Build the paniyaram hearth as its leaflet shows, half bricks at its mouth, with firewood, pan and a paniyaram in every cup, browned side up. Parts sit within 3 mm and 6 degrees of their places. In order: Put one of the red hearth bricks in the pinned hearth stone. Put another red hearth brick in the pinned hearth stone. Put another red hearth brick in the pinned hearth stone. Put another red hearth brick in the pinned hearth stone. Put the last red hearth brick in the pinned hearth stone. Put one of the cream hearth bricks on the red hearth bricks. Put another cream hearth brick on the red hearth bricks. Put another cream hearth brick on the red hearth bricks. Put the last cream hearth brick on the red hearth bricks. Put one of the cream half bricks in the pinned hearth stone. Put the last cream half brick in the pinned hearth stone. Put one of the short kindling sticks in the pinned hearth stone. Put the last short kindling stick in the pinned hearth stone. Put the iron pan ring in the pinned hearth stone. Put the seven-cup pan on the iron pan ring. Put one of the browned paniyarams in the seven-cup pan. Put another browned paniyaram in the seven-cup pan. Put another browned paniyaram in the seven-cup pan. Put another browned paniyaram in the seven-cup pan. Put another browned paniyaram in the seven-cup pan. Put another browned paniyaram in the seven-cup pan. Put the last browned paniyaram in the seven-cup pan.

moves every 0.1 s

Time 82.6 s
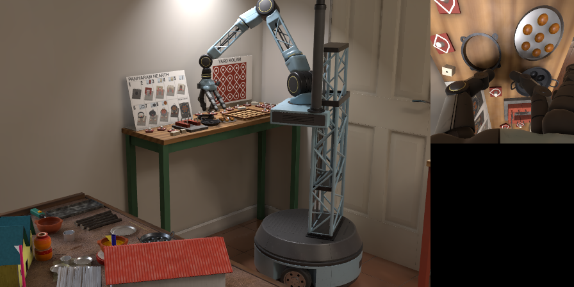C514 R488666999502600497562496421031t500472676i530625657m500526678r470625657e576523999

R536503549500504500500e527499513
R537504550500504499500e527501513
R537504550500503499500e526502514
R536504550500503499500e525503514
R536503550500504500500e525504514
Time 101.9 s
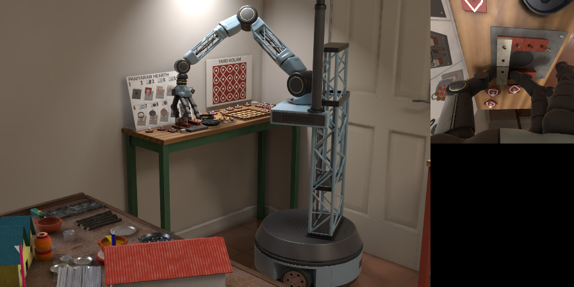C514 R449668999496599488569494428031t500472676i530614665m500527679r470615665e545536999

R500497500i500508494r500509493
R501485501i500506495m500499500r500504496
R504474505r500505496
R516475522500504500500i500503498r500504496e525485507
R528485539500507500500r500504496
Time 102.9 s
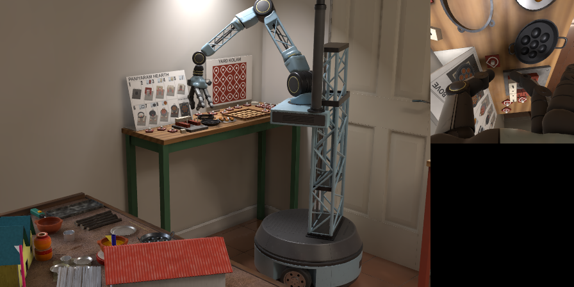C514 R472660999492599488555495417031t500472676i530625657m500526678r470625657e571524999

R538504553500509500500
R539504553499509500500
R539504553500508500500
R539505553500508501500
R539504553500509501500
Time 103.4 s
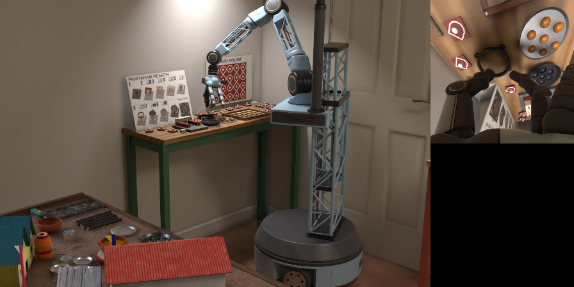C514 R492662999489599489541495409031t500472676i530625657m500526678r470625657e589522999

R539504554500509501500
R539505553500509500500
R539505553500509500500
R539504553500509501500
R539504553500509501500
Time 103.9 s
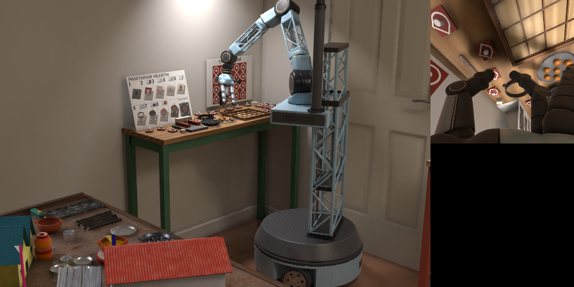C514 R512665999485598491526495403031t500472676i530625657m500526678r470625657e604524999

R539505553500509500500
R538505553501509500500
R538505553501509501500
R539505552501509501500
R539505553500510501500
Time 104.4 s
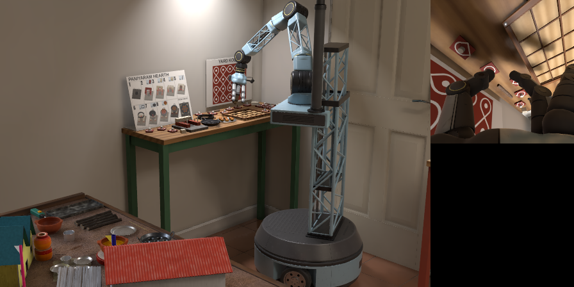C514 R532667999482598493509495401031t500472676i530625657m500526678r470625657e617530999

R539504553500509501500
R539504554501509501500
R539505553501509500500
R538505552501509500500
R538505552501509501500
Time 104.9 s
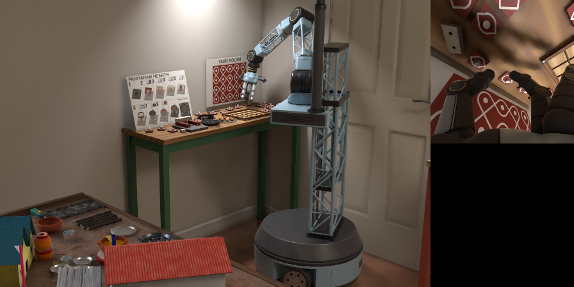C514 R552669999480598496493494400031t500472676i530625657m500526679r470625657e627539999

R536504550501509501500
R529503540501507500500
R520502528501505500500
R511501514
R504500505
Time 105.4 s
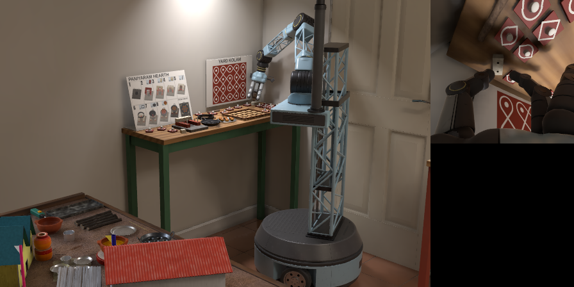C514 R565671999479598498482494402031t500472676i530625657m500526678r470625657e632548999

hold
hold
hold
R503507502
R506514505500501500500
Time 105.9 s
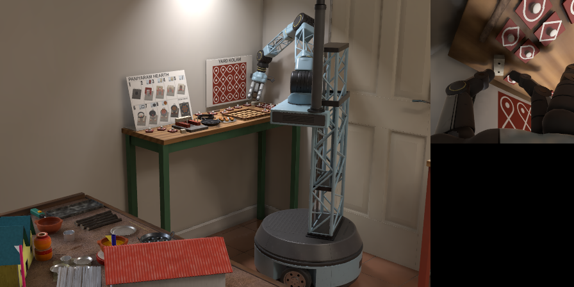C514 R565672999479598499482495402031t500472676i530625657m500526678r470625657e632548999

R505518504
R502516501t500502500m500497500
R499509499501500500500t500506500m500494500
hold
R500501500t500505500m500494500
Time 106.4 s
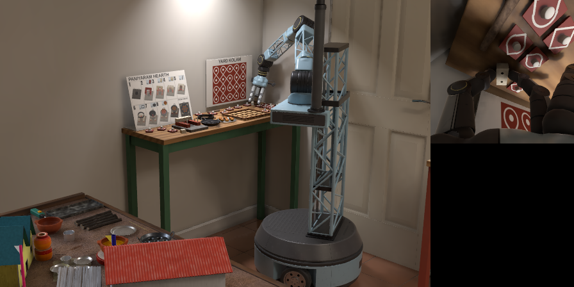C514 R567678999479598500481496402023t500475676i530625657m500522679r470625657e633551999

Rt500501500m500498500
Rt500503499i500499501m500494498r500497502
Rt500504499i500495504m500492497r500493506
Rt500505498i500493506m500491497r500493506
Ri500493506r500492506
Ri500492506m500493498r500492506
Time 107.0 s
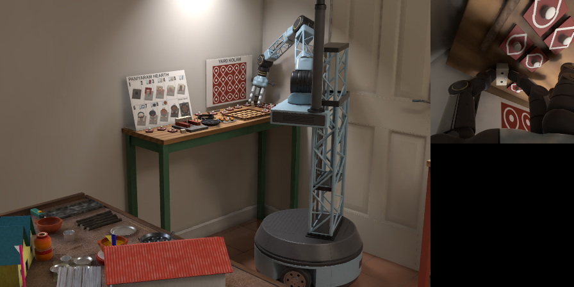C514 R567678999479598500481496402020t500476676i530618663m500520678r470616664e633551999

Ri500494504r500492506
Ri500497502r500492505
Ri500496503r500493504
Ri500494504r500495503
R500498499i500495503
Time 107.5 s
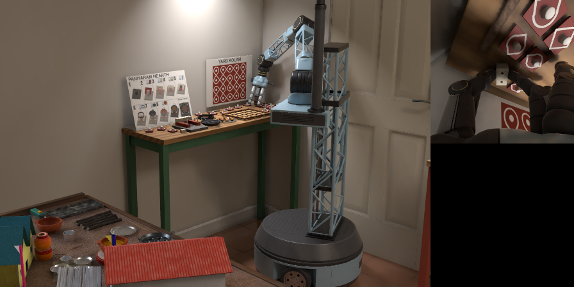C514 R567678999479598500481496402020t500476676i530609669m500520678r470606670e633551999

R501487498
R504476495i500498501
R516475480
R526483463
R516490449500503500500
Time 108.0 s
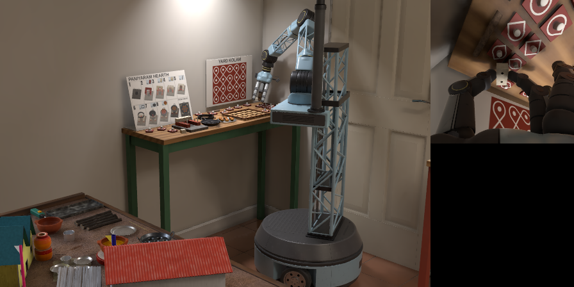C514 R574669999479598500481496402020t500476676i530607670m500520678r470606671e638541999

R496495442499505500500
R477497441499505500500
R469496444499505500500
R464496447499505500500
R461496448499505500500
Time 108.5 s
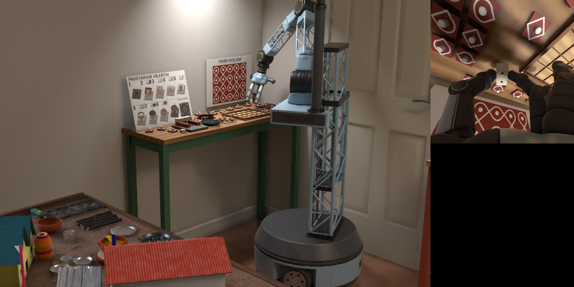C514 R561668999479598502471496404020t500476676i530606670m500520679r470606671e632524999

R461496449499505500500
R461496449499506500500
R461496449500506500500
R461496449500506500500
R461496449499506500500
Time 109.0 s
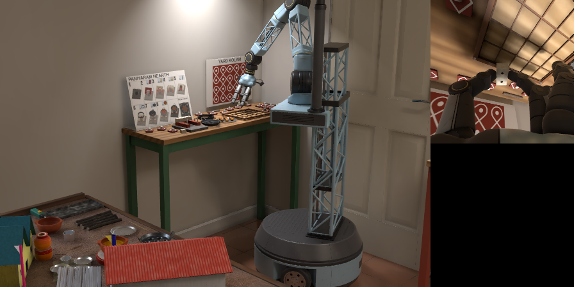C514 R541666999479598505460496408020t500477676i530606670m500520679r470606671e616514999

R461496450499505500500
R462497451499505500500
R462496451500505500500
R464496454500505500500e475492479
R466497456500505500500e479494482
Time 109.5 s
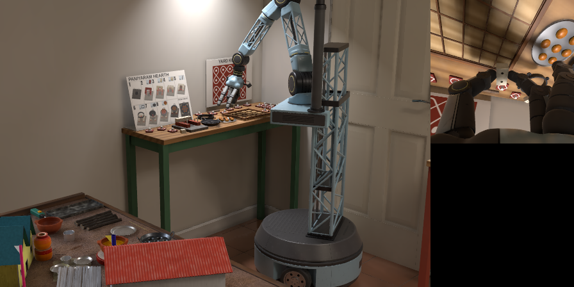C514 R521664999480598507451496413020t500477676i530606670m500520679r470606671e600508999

R466497456499505500500e482497486
R463497452499505500500e485499491
R461496451500506500500e486501496
R461496450500506501500e485503499
R462497451500506501500e484505502
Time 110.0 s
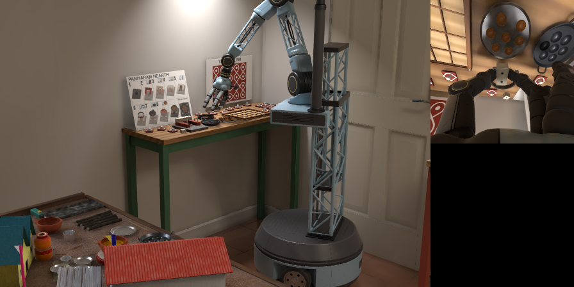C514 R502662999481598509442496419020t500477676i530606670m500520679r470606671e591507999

R465497455499505500500e482506504
R466497458499505500500e478505498
R467497457500505501500e474503490
R466497455500505501500e472503485
R465496455499505500500
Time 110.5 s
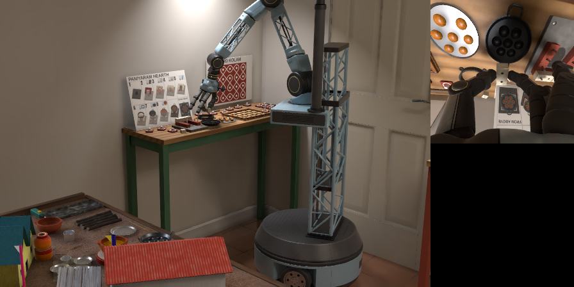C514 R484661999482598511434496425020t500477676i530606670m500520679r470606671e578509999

R465497455499505500500
R465498456500505501500
R466499456500505501500
R474505466500504500500
R486513481500502500500
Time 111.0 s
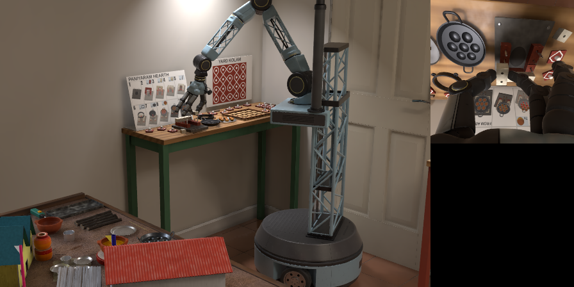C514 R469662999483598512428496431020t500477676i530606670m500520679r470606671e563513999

R495513493
R499506499
hold
hold
hold
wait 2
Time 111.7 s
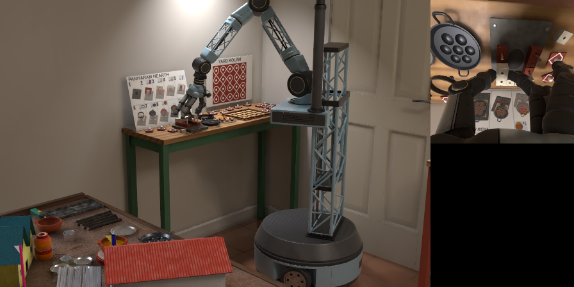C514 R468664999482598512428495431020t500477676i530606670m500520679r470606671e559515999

R500500500500500501500
R501501501
R501502500499500501500
R500502500
R500503500
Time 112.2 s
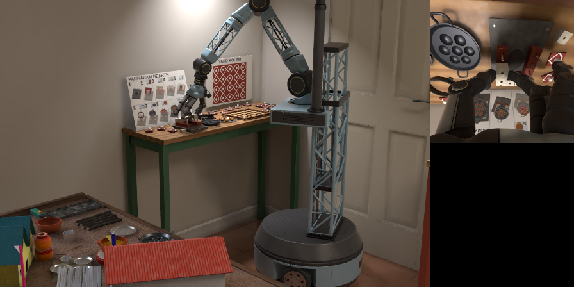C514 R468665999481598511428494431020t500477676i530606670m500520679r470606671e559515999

R500504500
hold
hold
hold
hold
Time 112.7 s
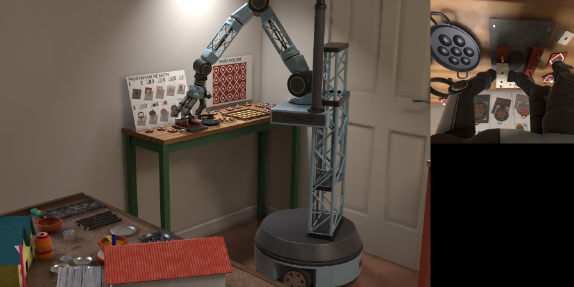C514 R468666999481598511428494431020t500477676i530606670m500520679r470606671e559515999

hold
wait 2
R500503500e498503503
R500507500e496504503
R500509501e494504501
R500507500501500500500e495502499
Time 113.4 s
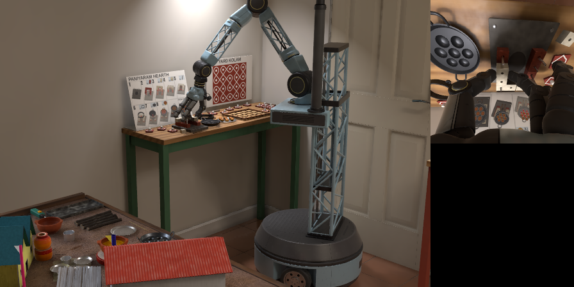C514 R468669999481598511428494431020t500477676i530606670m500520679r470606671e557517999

R500504500
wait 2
Rt500502500m500496499
Rt500499500m500499500
Rm500501500
Rt500499500
Rt500499500m500501500
Rt500498500m500501500
Rt500495500m500505500
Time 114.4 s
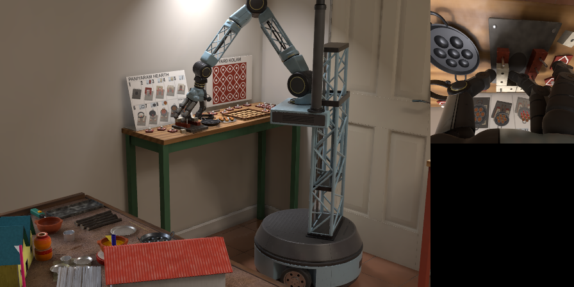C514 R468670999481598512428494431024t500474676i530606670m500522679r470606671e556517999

Rt500496500
Rt500498500i500504497r500504497
Ri500511493r500511492
Ri500514490r500514490
Ri500513491m500500499
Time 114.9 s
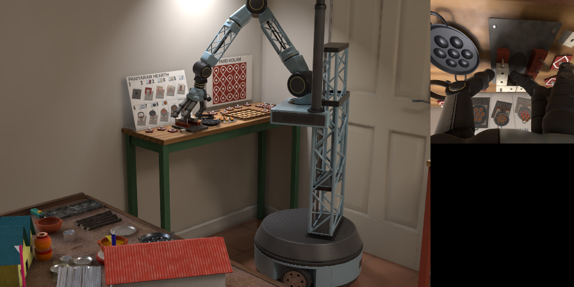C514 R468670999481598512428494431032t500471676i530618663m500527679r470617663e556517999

R502493501t500497500i500507494m500502499r500508494
R504483504500501500500t500494500m500506500r500506495
R513480513500503500500t500491500i500504497m500509500
R527487527500506500500t500489500m500511500
R538496540500509500500
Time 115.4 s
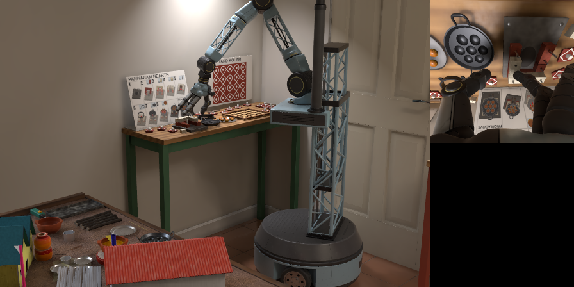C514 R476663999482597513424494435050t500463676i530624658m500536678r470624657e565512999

R544500545500511500500i500501499
R545502546500511499500
R546502547500511499500
R546502547500511499500e528492506
R547501547500511499500e527493507
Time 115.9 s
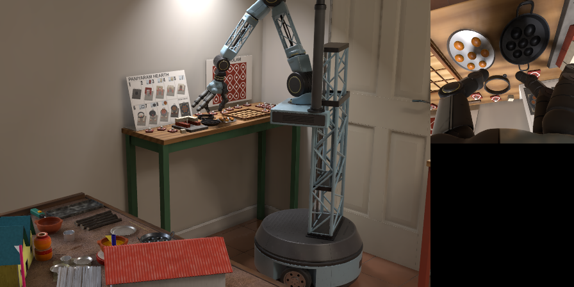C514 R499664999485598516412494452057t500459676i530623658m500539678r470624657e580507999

R546501547500511499500e525494505
R545502547500511499500e522495505
R545502546501510499500e521497506
R545501547501511499500
R546501546500511499500
